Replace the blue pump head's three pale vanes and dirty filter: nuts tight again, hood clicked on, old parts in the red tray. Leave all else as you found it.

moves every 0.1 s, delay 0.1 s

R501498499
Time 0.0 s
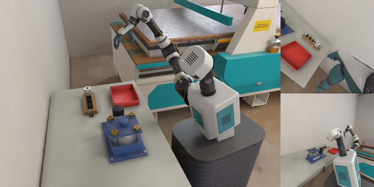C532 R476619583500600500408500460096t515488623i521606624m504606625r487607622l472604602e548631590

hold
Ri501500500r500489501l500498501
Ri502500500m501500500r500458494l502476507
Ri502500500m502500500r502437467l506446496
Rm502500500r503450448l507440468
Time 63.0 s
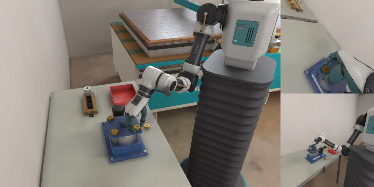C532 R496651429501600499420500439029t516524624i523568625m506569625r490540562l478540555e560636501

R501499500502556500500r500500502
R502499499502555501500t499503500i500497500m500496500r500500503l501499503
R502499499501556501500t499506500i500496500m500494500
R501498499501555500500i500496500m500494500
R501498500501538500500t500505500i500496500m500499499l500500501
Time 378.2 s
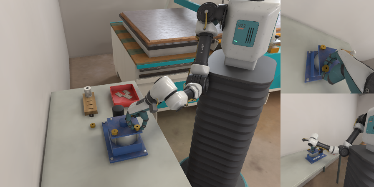C532 R497652429501600500401501516026t517526624i524567625m507567625r490543556l478542551e569631483

R501498499499445500500m500502500r500499502l500499502
R501498500499446500500t499501500r500499504l501498503
R501498500499447500500i500501500m499501500r500497505l501498505
R501498500499448500500r500499506l500499503
R501498500500449499500
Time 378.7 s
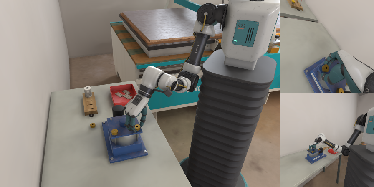C532 R496652429500600500434500425029t516524624i524568625m507569625r490541560l479540554e559637503

R502498499500448499500r500501503l500500502
R501498499500446499500r500500502
R501498500499446499500t499504500i499497500m500495500r500500502l501500503
R501497500499445499500
R501497500499451499500t500504500i500497500m500495500
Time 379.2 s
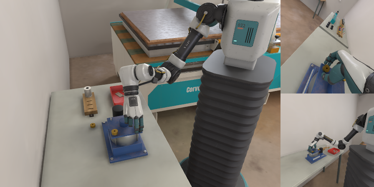C532 R497652429499600500537501407025t515527624i524567625m506566625r490540565l479539558e534625506

R501497500500472499500t500503501i500497501m500500499
R502497500500497500500t500499500i500497500
R502498501500527500500i500496500m500501500
R501499502500547500500t500510497i499496499m500496499
R501498501500555500500t502523493i498491497m500489497r500500497l500500498
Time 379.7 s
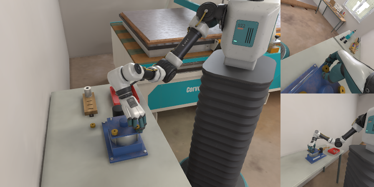C532 R497652429500600500553500415023t515527625i524563625m506566625r490541566l479539559e533623505

R501498500500555500500t504532487i497485494m499484493
R501498499500553500500t504531487i497483493m499483492r500500497l501500497
R500498499500552501500m499484493r500500497
R500498500500551501500i498484494l501500498
R500498500501551501500r500500497l500500498
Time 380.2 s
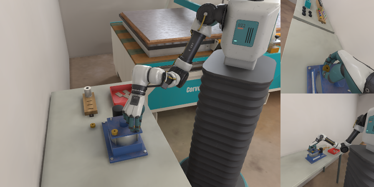C532 R497652429501600500457500410017t516531624i523563625m505563624r490540562l479539556e551635508

R500498500501553500500t502530487l500500498
R500498501501555500500r499500497l500500498
R500498501501555501500t502529488i497486495m501486494l500501498
R500498501502555501500t500521493i497489497m501490496r500501498l500501498
R500498501501556500500r500501498
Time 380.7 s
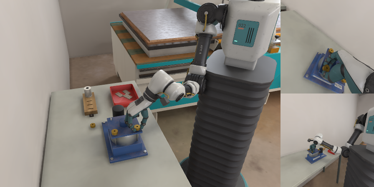C532 R497652429501600499401501487016t516531624i525562625m505563625r490540558l479540553e569634489

R500498501501554500500t500520493i498490496m500491496r500501499l500501499
R501498502501536501500t500509498i499496499m500496499l500501500
R501498502500513501500t501500500i500501500m500501500r500499501l500500501
R502498502500484500500t501498500i500503500m500503500
R502498502500460500500t501497500i500505500m500505500
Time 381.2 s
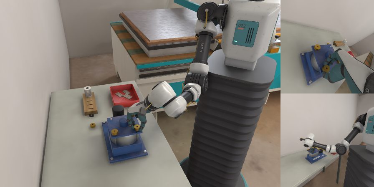C532 R496652429500600500418500557020t515529624i524563625m506564625r490541557l478541552e566625475

R502499501499447500500t500498499
R501498501499444500500m500501500
R500498500500444500500t499498500r500500502l500500501
R501498499499444501500m501500500r500500504l501498503
R501498499499446501500r500499503l501498503
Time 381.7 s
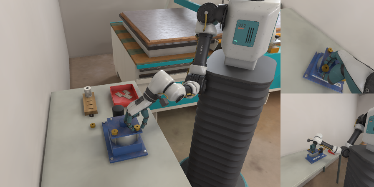C532 R496652430501600501404501471027t516526624i524568625m506568625r490540558l478541553e568635491

R501498499499448500500r500501504l501498503
R502497499499448499500r500501504l500500502
R502497500499448499500l500500502
R502497500499447500500l500500502
R502498500499446499500r500500501
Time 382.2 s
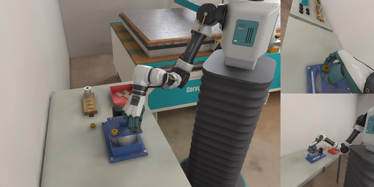C532 R496652429500600501481501402029t516525624i524568625m507568625r490541565l479539557e543632511

R501498499499445499500t499505500i500495500m500495500l500500502
R501497499499444499500
R502497499499454499500i499495500m500495500r500500501
R502497500499476499500i499500500m500501500
Rt501512497i499495498m499496498r500500499l500501499
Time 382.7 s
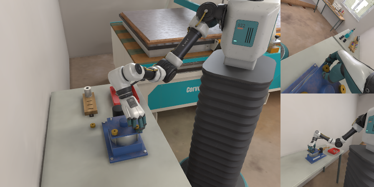C532 R496652429500600500562500422022t515528625i524564626m507564626r490541566l479539560e532622502

Rt502524491i499489496m499490495r500500497l501500497
Rt503533486i498484494m499484493l501500497
R502497500500511500500r500500497l501501497
R502497499501533500500i497484494r500500497l501501497
R502498500501549501500
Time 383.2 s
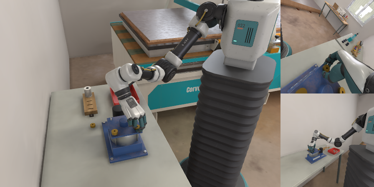C532 R496652429501600500562500422017t516531624i524563625m506563625r490541563l479539556e531622502

R501498500500555501500i498485495r500500497l500500498
R501498499499554501500
R501498499499553500500m500484493r499500497l500500498
R500498500500552500500
R500498500501551500500
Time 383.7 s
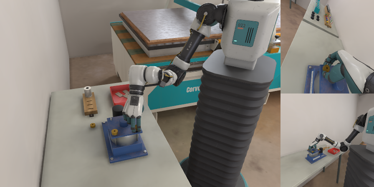C532 R497652429501600499462500407017t515531624i525562625m507564625r490540558l479540553e552636508

R500498500501551501500r500501498l500501499
R500498500501553501500
R500498501501555500500
R500498501501555500500m498484493r500502499l500501499
R500498501502556500500
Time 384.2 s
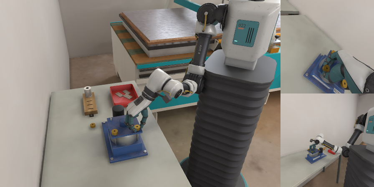C532 R497652429501600499402501481017t514531624i525561625m507564625r490541556l478541551e569634488

R501498501501556500500
R501498502501552501500t503524491i497490496m499488495
R501497502501532501500t501508498i499496499m500496499
R501497502500506500500t500499500i500501500m500501500r500499500
R502498502499478499500t500497500i501503500m500503500
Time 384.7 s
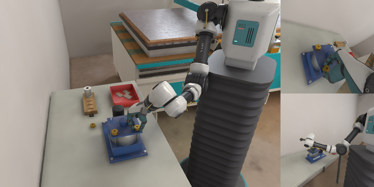C532 R496652429500600501417499556018t514530624i524562625m507564625r490543556l478542551e566625475

R502498502500457500500t500496500i501505500m500505500
R502498501500447500500i500504500
R501498500499445500500m500502500
R500498500499444501500
R501499499499444501500i499501500r500498503l500499501
